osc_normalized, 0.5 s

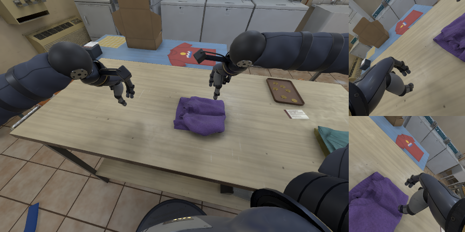R 482 -271 981, -1 0 -100, 95 -31 -1, 63, tips 15 9 125, 24 87 126, 6 88 126, -10 41 66, -21 39 60. L 518 65 976, 0 0 -100, -89 45 0, 29, tips 15 -26 124, 24 -69 125, 6 -70 125, -10 -40 66, -21 -39 59. Base. Head -14 50. Camera 125 -19 1305, 62 -16 -76, -24 -97 0

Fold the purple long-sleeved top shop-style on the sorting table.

[-0.081, 0.177, -0.023, 0.004, -0.003, 0.528, 0.25, 0.006, 0.055, -0.006, 0.000, -0.059, -0.005, 0.000, -0.058, -0.006, 0.000, 0.000, 0.000, 0.000, 0.000, 0.000, 0.047, -0.142, -0.005, -0.005, 0.001, -0.375, 0.57, -0.001, -0.004, 0.000, 0.001, -0.001, -0.001, 0.000, 0.005, -0.001, -0.001, 0.000, 0.003, -0.003, 0.001, 0.000, 0.000, 0.000, 0.000, 0.000, 0.000]
